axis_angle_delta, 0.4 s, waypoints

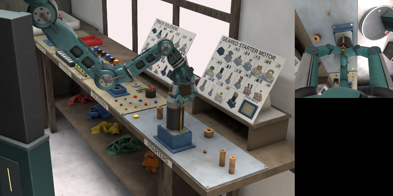R 405 -409 215, 0 1 -100, -39 92 1, 8, tips 0 -16 141, 9 5 136, -9 5 136. Base. Camera -1070 -1146 951, 78 48 -40, 52 -85 0

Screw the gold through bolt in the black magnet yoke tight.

position: 0.0 -0.1 0.0; rotation: -0.08 -0.05 1.00 6.2; gripper: 0.7; thumb: 0.0 0.4 -0.4; index: 0.1 0.1 0.1; middle: -0.1 0.0 0.0
